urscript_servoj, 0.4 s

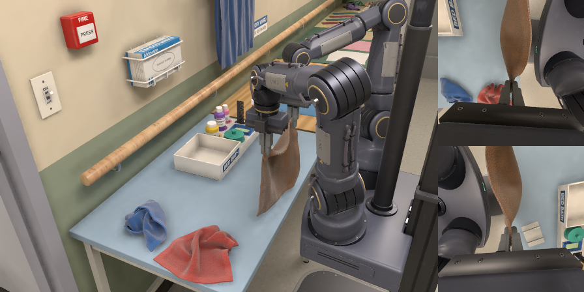R joints -43 8 1 113 -15 73 -40, 287 -55 255, 0 1 -100, 100 0 0, 3. L joints -45 -2 -13 118 -18 77 -51, 287 138 257, 0 1 -100, -100 0 0, 4. Torso joints 450. Base. Camera -128 1002 830, 48 -72 -50, -84 -53 -4
servoj([-0.7435, 0.1379, 0.0239, 1.9747, -0.2591, 1.2814, -0.6946]) # right
rq_move(248) # right
servoj([-0.7872, -0.0397, -0.2189, 2.0563, -0.3137, 1.3366, -0.8919]) # left
rq_move(246) # left
set_torso([0.450])
set_base([0.000, 0.000, 0.0000])

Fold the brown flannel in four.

servoj([-0.7397, 0.1345, 0.0221, 1.9970, -0.2647, 1.2655, -0.6993]) # right
rq_move(255) # right
servoj([-0.7778, -0.0524, -0.2265, 2.0844, -0.3218, 1.3117, -0.9020]) # left
rq_move(255) # left
